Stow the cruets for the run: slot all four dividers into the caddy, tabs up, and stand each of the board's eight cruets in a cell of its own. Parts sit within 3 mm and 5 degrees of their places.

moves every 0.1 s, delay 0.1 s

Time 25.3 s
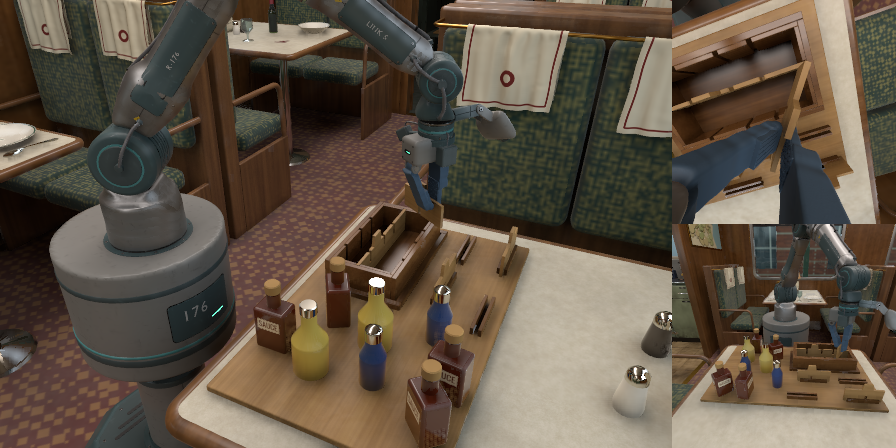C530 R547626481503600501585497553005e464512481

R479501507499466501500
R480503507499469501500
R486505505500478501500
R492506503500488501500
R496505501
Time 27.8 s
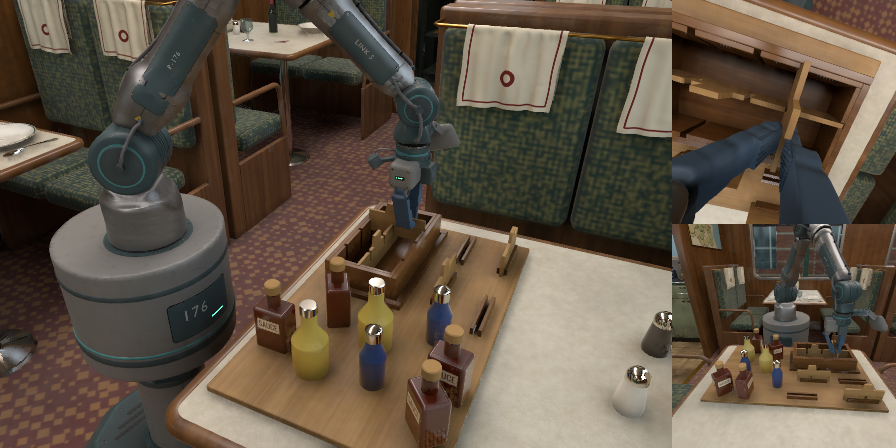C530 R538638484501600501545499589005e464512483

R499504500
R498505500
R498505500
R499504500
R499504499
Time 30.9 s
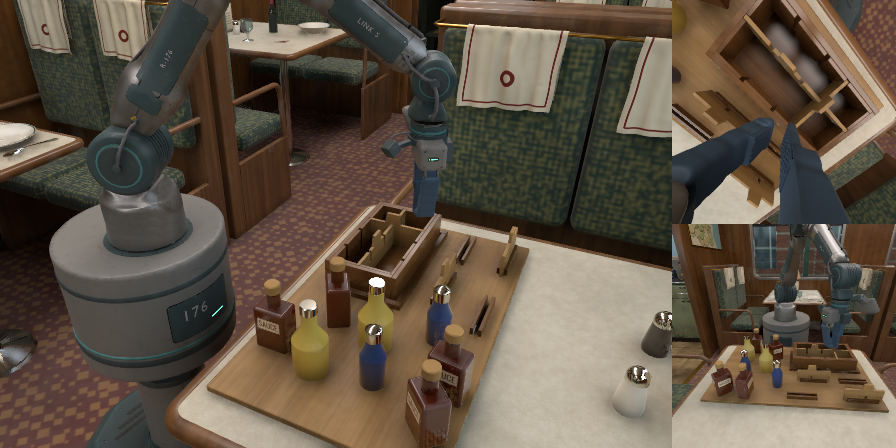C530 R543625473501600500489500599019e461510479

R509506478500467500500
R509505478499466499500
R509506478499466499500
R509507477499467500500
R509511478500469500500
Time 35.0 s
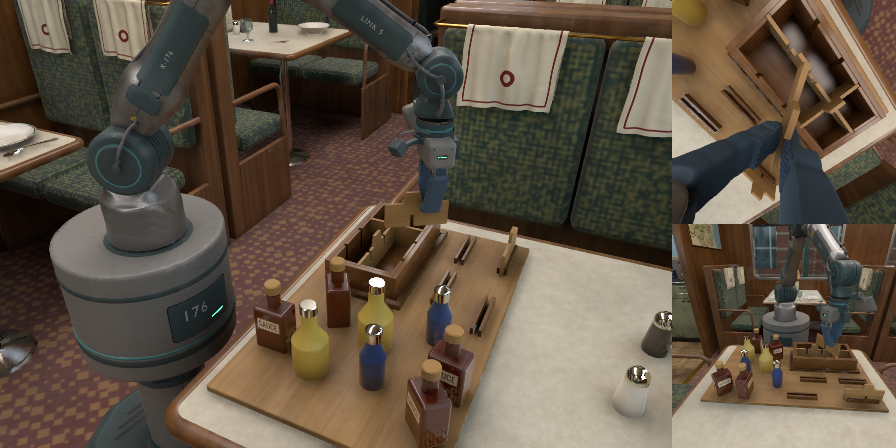C530 R544622471501600499494501600005e461510478

R477502505501531500500
R477509502500528500500
R479514501500523500500
R486514500500514500500
R493510499500507500500
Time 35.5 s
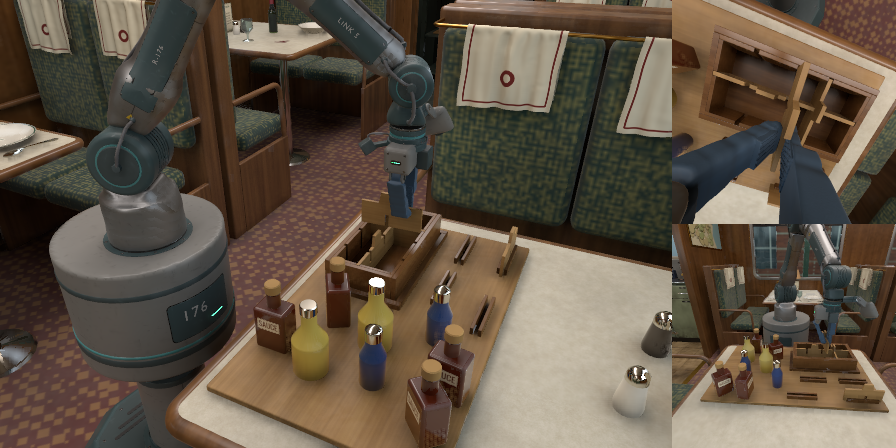C530 R533627473501600499542500591005e455506479

R497505499
R499501500
R499499500
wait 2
R498501500
R498503500501500500500
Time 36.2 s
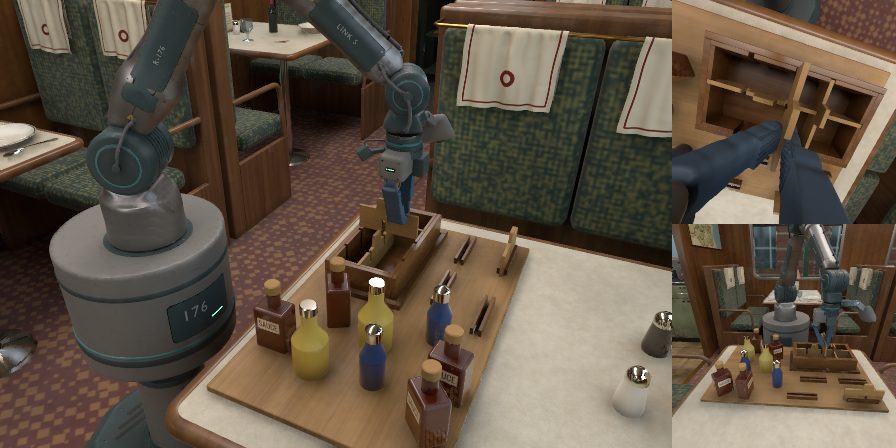C530 R532629473501600499545500589005e456507479

R498504500
R499504499
R499504500
R499504500
R498504500
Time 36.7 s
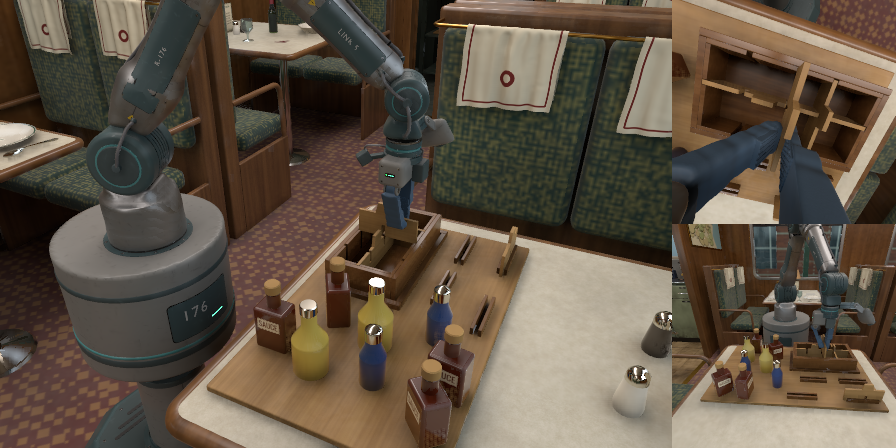C530 R532632473501600500545500589005e457507478

R498505500
R499505500
R499504500
R499504500
R499504500
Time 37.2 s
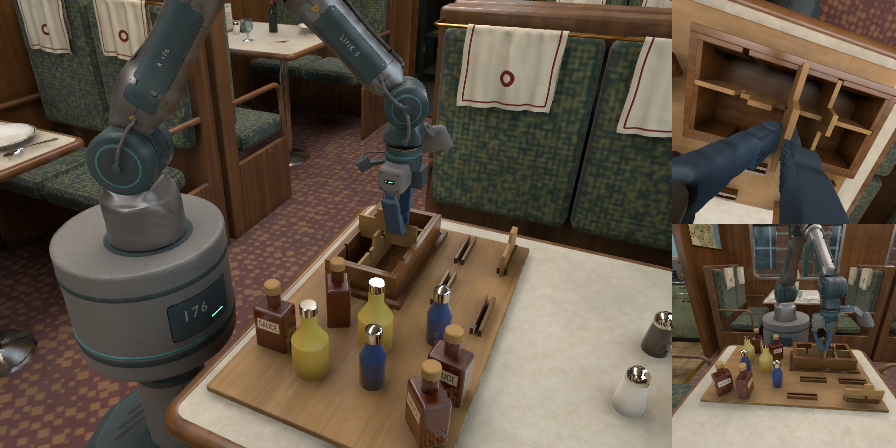C530 R532635473501600500545500589005e459508478

R499505499
R499504499
R499504500
R499504500
R499505500
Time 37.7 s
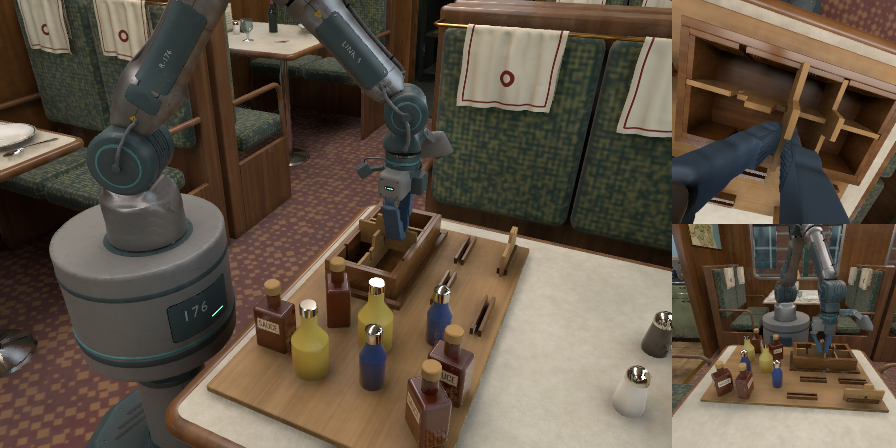C530 R532638473501600500545500589005e461510478

R499504500
R499504500
R498504500
R498505500
R499505500
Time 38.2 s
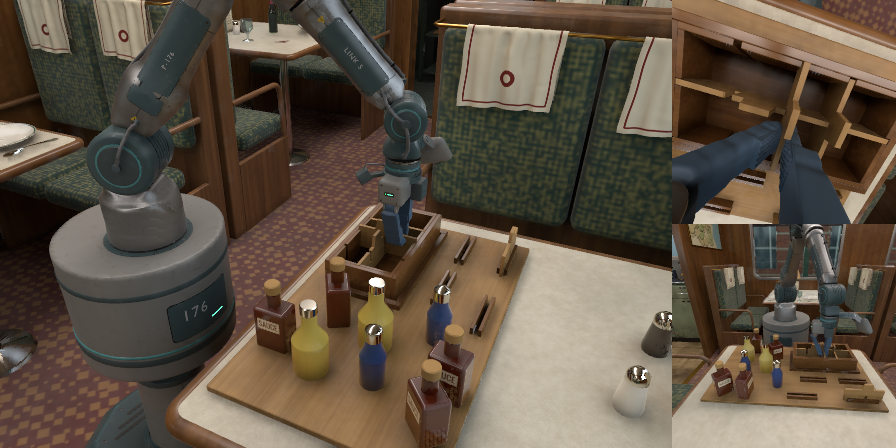C530 R532641473501600500545500589005e462511478

R499504500
R499502500
hold
R499500499
hold
R499499500
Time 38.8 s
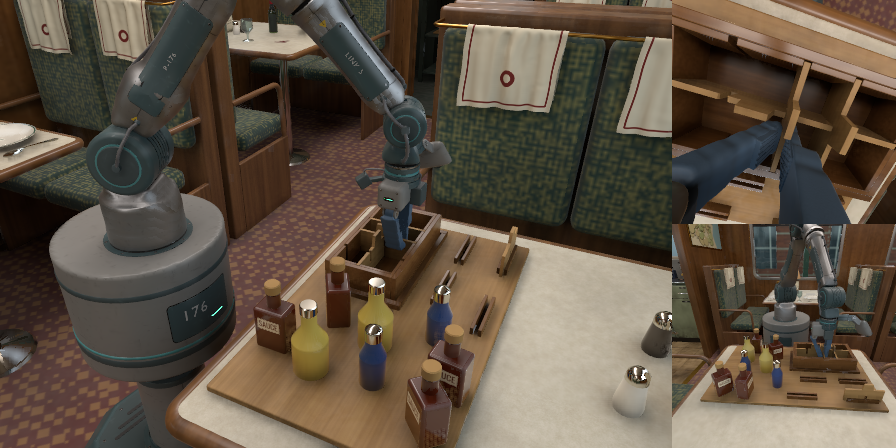C530 R532643473501600500545499589005e464512478

hold
hold
hold
hold
R499499500500500500510
R499499500500500500507
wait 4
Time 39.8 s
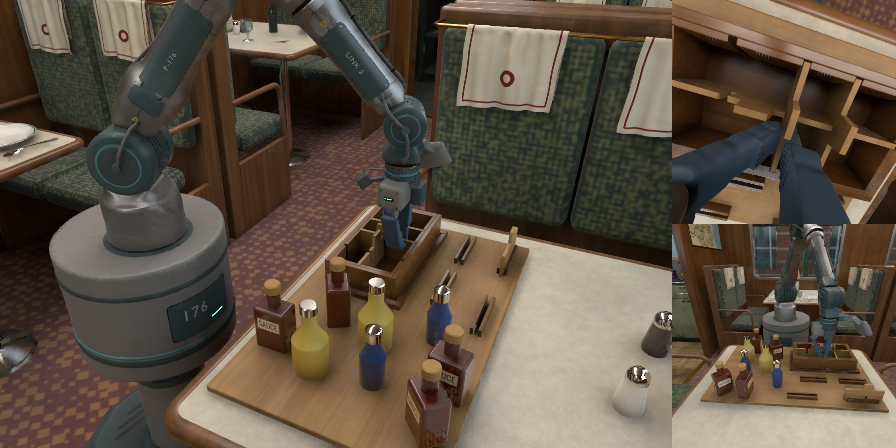C530 R532643473501600500545500589005e464512478

hold
hold
R499495500
R499487500
R499476501
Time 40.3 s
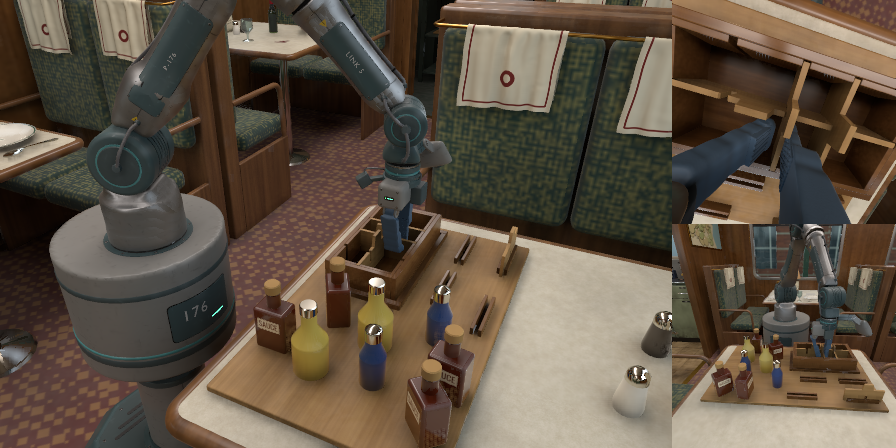C530 R532642473501600500545500589013e463511478

R499464501
R502460500500503500500
R508465498500508500500
R517475497500515500500
R528485496500524500500
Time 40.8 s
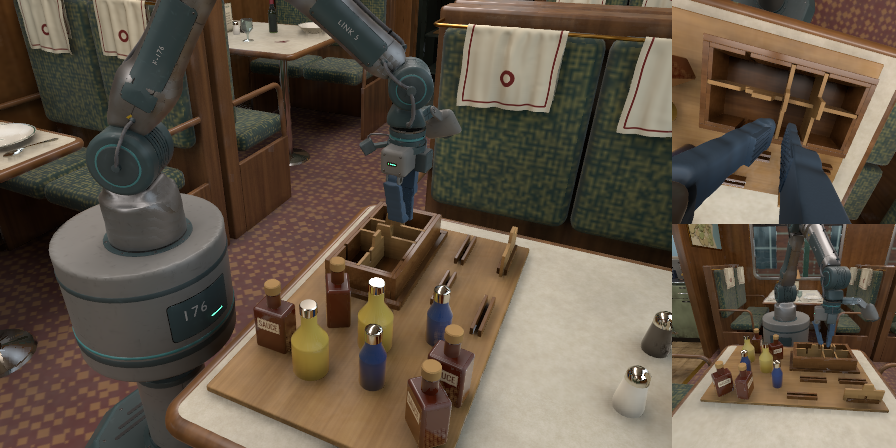C530 R534626473501600500552500585013e456506479

R535492495500530500506
R538498494500533500500
R538501494500533499500
R537503494500532499500
R537503494500532499500
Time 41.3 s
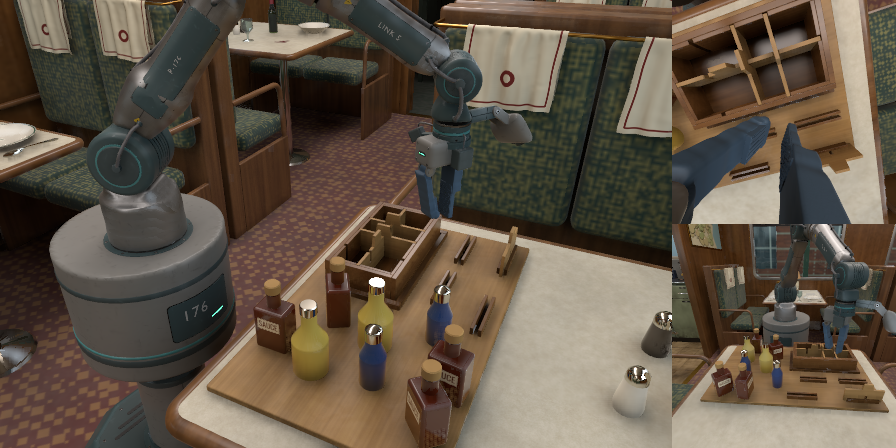C530 R554624471501600500590500544019e467514477

R538504494499533499500
R538504495499533499500
R537504495500532499500
R536505494500532499500
R535508494500531499500
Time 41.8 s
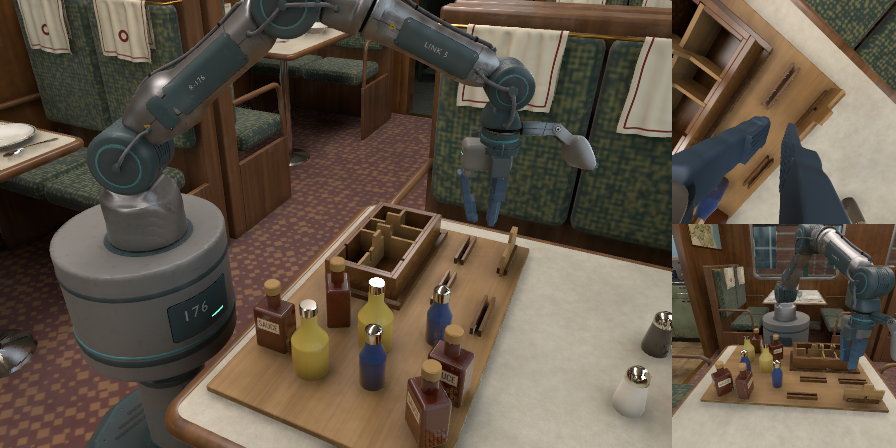C530 R574626468500600500599500486019e482528476

R529513496500525499500
R518518497500516499500
R508519498499508499500
R502515499
R499510501
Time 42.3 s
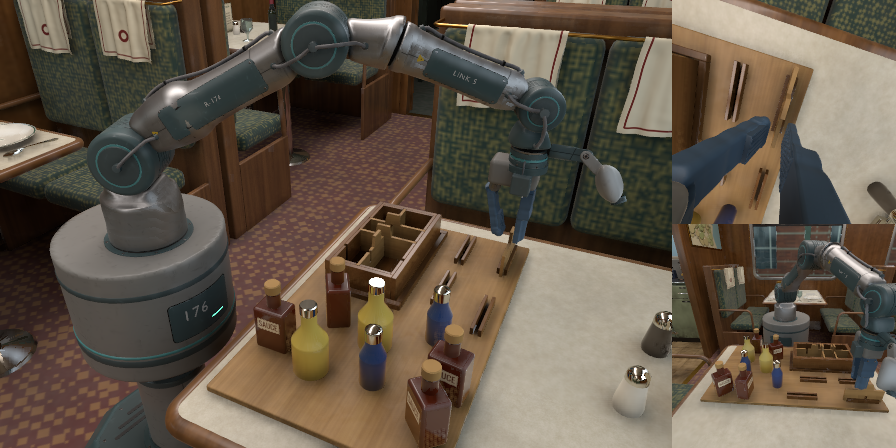C530 R585635466501600499589499454019e493543475

hold
hold
R499498499
hold
hold
R498502500
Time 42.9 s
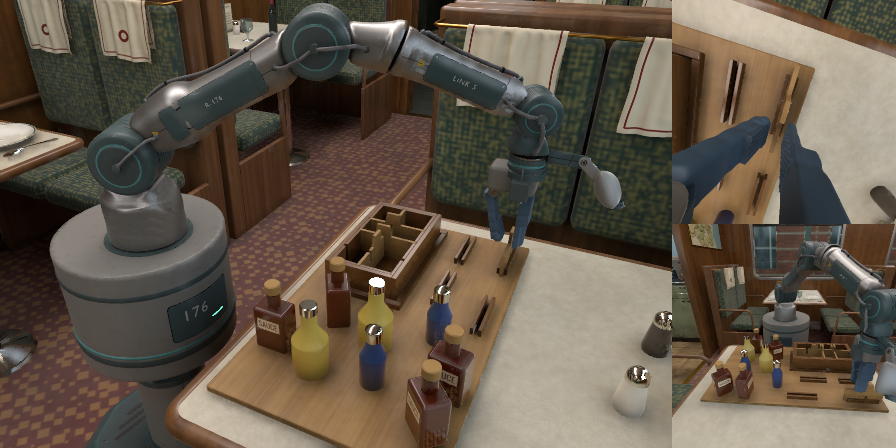C530 R585637466501600499589499455019e493544475

R497505500501500500500
R497509500
R498511500
R498513500
R498511501
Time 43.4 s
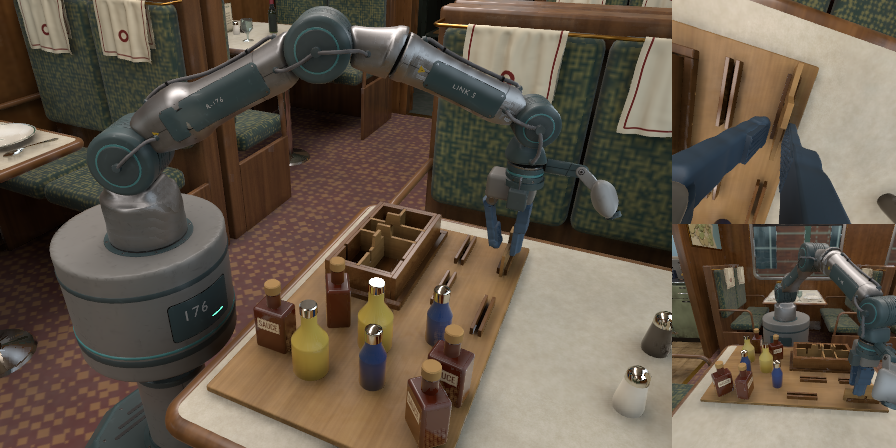C530 R585642466501600500589499455019e494545474

R498507500
R498503500500500500481
R498501500
hold
hold
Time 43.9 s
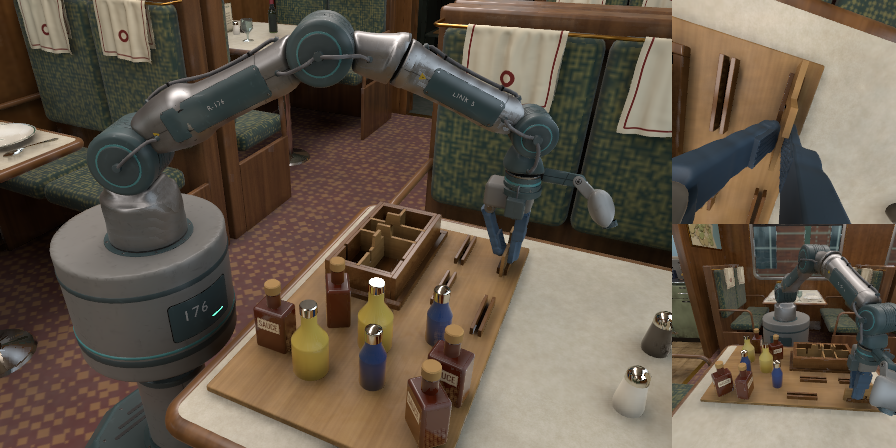C530 R584646467500600500589500455006e495547474

hold
hold
hold
R499488500
R499477500
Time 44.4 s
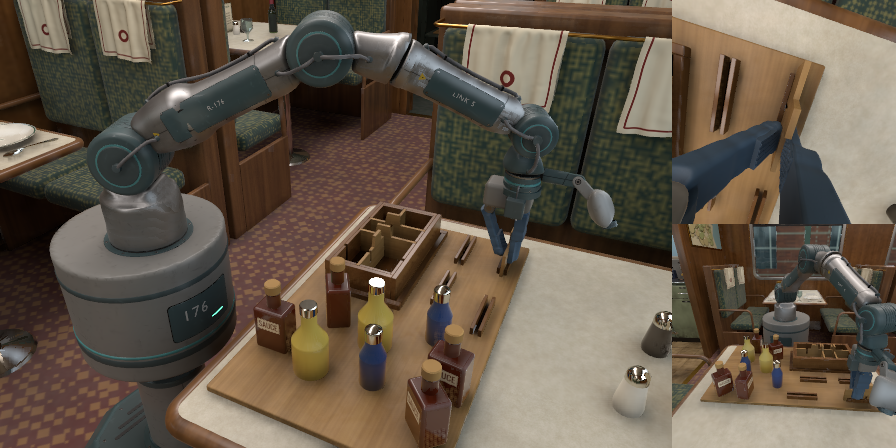C530 R584645467500600500589500455005e495547474

R497466500500499499500
R493461499500496500500
R481462498500487500500
R468468496500477500500
R458476495500470500500
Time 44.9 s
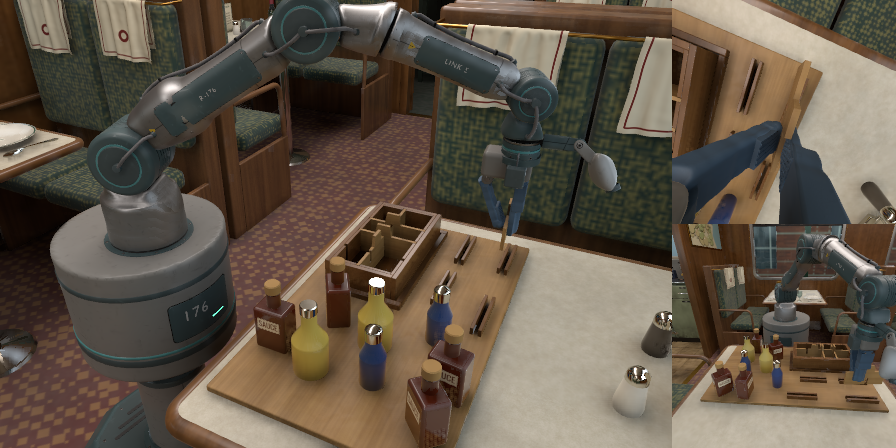C530 R580629466501600500594499467005e489538475

R454483494500467501500
R452489494500466501500
R452491494500465501500
R452491494500465500500
R452492494500465501500
